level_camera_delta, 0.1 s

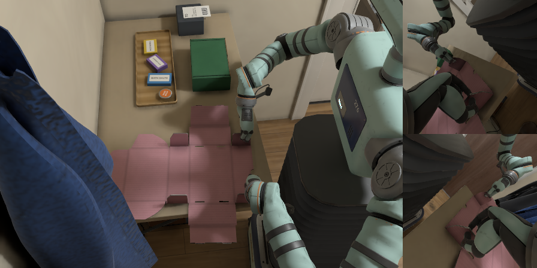R 129 972 703, -14 99 0, 2 0 -100, 0, tips 15 31 90, 16 42 92, 6 38 53. L 133 972 492, -14 99 -1, 2 -1 -100, 0, tips 15 -31 90, 16 -43 92, 6 -38 53. Base. Camera 1881, -1 80 59, 100 1 0

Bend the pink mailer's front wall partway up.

R501500500500500501500t502515491i503485488m500500501 L500500500500500500500t500502500i500498500m500500500 B500500500
